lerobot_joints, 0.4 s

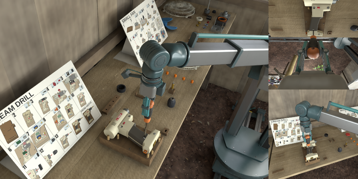R joints 35 104 212 212 0 -104 52, 752 -493 262, 0 0 -100, -100 -5 0, 31. Torso joints 607. Base. Camera 1345 -275 920, -67 -31 -67, -46 89 5
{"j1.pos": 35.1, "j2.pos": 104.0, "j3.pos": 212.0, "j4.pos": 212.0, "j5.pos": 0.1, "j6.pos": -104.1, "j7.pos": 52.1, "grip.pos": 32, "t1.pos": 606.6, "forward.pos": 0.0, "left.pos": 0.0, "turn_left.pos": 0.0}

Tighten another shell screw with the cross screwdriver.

{"j1.pos": 35.0, "j2.pos": 104.0, "j3.pos": 211.3, "j4.pos": 211.3, "j5.pos": -0.1, "j6.pos": -104.2, "j7.pos": -13.1, "grip.pos": 23, "t1.pos": 606.6, "forward.pos": 0.1, "left.pos": 0.0, "turn_left.pos": 0.0}
